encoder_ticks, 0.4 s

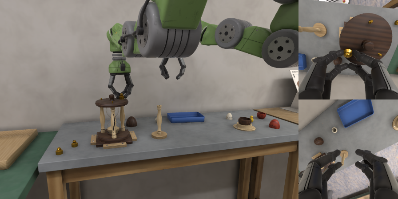R joints 0 1 96 18 116 153 -101, 543 -195 261, 0 0 -100, -80 -60 0, 37, tips 18 -27 147, 18 26 147, -18 26 147, -18 -26 147. L joints -16 34 45 27 50 -134 -44, 630 35 186, 0 0 -100, 34 94 0, 18, tips 18 16 147, 18 -18 147, -18 -6 143, -18 7 143. Torso joints 823. Base. Camera -131 440 334, 79 -58 -20, -60 -80 -1
2044,2064,3138,2250,3364,3791,901,37,18,-27,147,18,26,147,-18,26,147,-18,-26,147,1862,2434,2555,2359,2615,526,1548,18,18,16,147,18,-18,147,-18,-6,143,-18,7,143,823,0,0,2048

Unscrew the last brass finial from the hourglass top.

2044,2065,3139,2250,3364,3791,901,37,18,-27,147,18,26,147,-18,26,147,-18,-26,147,1861,2434,2560,2358,2622,515,1530,24,18,20,147,18,-20,147,-18,-9,143,-18,10,143,823,0,0,2048
